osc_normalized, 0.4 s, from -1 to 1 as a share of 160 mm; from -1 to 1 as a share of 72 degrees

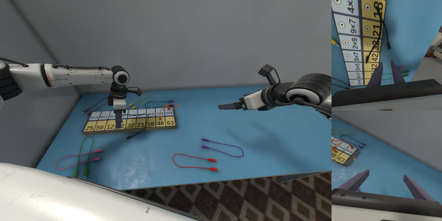R 594 -201 228, 61 23 -76, 54 -82 18, 128. L 410 341 114, -29 19 -94, -80 -58 13, 30. Base. Head 14 48. Camera 146 19 588, 65 16 -74, 24 -97 0

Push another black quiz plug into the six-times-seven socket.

[0.000, 0.000, 0.000, 0.000, 0.000, 0.000, -1.00, -0.049, -0.267, -0.359, 0.209, 0.052, 0.046, 0.53, 0.000, 0.000, 0.000, 0.000, 0.000]
